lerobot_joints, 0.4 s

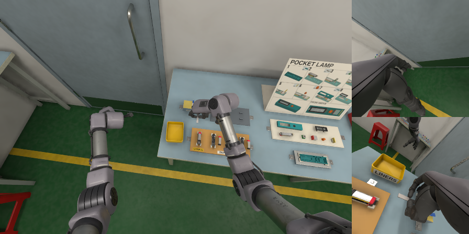R joints 15 7 90 37 -82 -54, 520 -229 878, 1 -1 -100, 57 82 0, 0, tips 16 35 108, 21 54 109, 5 45 64, -12 42 58, -28 39 52. L joints 33 -1 52 150 50 -150, 663 219 834, 3 20 -98, -93 -34 -10, 96, tips 15 12 123, 26 -105 124, 5 -106 125, -16 -106 122, -40 -102 103. Torso joints 554. Base. Camera 218 -17 1644, 40 -12 -91, -29 -96 0
{"right_j1.pos": 15.0, "right_j2.pos": 7.0, "right_j3.pos": 89.8, "right_j4.pos": 36.7, "right_j5.pos": -82.3, "right_j6.pos": -53.8, "right_grip.pos": 0, "right_thumb_x.pos": 15.6, "right_thumb_y.pos": 34.8, "right_thumb_z.pos": 108.3, "right_index_x.pos": 21.4, "right_index_y.pos": 53.5, "right_index_z.pos": 109.5, "right_middle_x.pos": 5.0, "right_middle_y.pos": 44.7, "right_middle_z.pos": 64.1, "right_ring_x.pos": -11.7, "right_ring_y.pos": 42.1, "right_ring_z.pos": 57.6, "right_little_x.pos": -27.5, "right_little_y.pos": 39.3, "right_little_z.pos": 52.0, "left_j1.pos": 33.0, "left_j2.pos": -1.0, "left_j3.pos": 52.1, "left_j4.pos": 150.2, "left_j5.pos": 50.1, "left_j6.pos": -150.4, "left_grip.pos": 100, "left_thumb_x.pos": 15.0, "left_thumb_y.pos": 12.0, "left_thumb_z.pos": 123.1, "left_index_x.pos": 25.9, "left_index_y.pos": -105.4, "left_index_z.pos": 124.4, "left_middle_x.pos": 5.0, "left_middle_y.pos": -106.2, "left_middle_z.pos": 125.3, "left_ring_x.pos": -16.1, "left_ring_y.pos": -106.3, "left_ring_z.pos": 121.7, "left_little_x.pos": -39.7, "left_little_y.pos": -102.0, "left_little_z.pos": 103.2, "t1.pos": 553.7, "forward.pos": 0.0, "left.pos": 0.0, "turn_left.pos": 0.0}

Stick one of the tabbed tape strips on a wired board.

{"right_j1.pos": -1.7, "right_j2.pos": 16.7, "right_j3.pos": 107.8, "right_j4.pos": 45.2, "right_j5.pos": -80.7, "right_j6.pos": -48.9, "right_grip.pos": 0, "right_thumb_x.pos": 15.9, "right_thumb_y.pos": 38.6, "right_thumb_z.pos": 106.8, "right_index_x.pos": 21.4, "right_index_y.pos": 49.3, "right_index_z.pos": 107.1, "right_middle_x.pos": 5.0, "right_middle_y.pos": 44.8, "right_middle_z.pos": 64.0, "right_ring_x.pos": -11.6, "right_ring_y.pos": 42.2, "right_ring_z.pos": 57.7, "right_little_x.pos": -27.3, "right_little_y.pos": 39.3, "right_little_z.pos": 51.9, "left_j1.pos": 33.0, "left_j2.pos": -1.1, "left_j3.pos": 52.0, "left_j4.pos": 150.1, "left_j5.pos": 50.0, "left_j6.pos": -150.4, "left_grip.pos": 100, "left_thumb_x.pos": 15.0, "left_thumb_y.pos": 11.9, "left_thumb_z.pos": 123.1, "left_index_x.pos": 25.9, "left_index_y.pos": -105.4, "left_index_z.pos": 124.4, "left_middle_x.pos": 5.0, "left_middle_y.pos": -106.2, "left_middle_z.pos": 125.3, "left_ring_x.pos": -16.1, "left_ring_y.pos": -106.3, "left_ring_z.pos": 121.7, "left_little_x.pos": -39.7, "left_little_y.pos": -102.0, "left_little_z.pos": 103.2, "t1.pos": 553.7, "forward.pos": 0.1, "left.pos": 0.1, "turn_left.pos": 0.0}
